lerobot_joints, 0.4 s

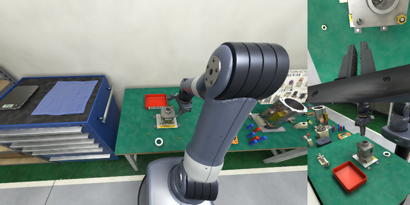R joints 7 24 106 0 49 -109, 419 -40 166, 1 0 -100, 98 21 1, 9. Torso joints 532. Base. Head -3 50. Camera 18 149 753, 64 -3 -77, -5 -100 0
{"j1.pos": 6.6, "j2.pos": 24.5, "j3.pos": 106.0, "j4.pos": 0.2, "j5.pos": 49.0, "j6.pos": -109.0, "grip.pos": 8, "t1.pos": 531.6, "forward.pos": 0.0, "left.pos": 0.0, "turn_left.pos": 0.0, "pan.pos": -3.0, "tilt.pos": 50.0}

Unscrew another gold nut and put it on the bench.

{"j1.pos": 5.8, "j2.pos": 24.9, "j3.pos": 104.4, "j4.pos": 0.2, "j5.pos": 50.2, "j6.pos": -108.2, "grip.pos": 18, "t1.pos": 531.6, "forward.pos": -0.2, "left.pos": 0.2, "turn_left.pos": 0.0, "pan.pos": -2.9, "tilt.pos": 49.9}
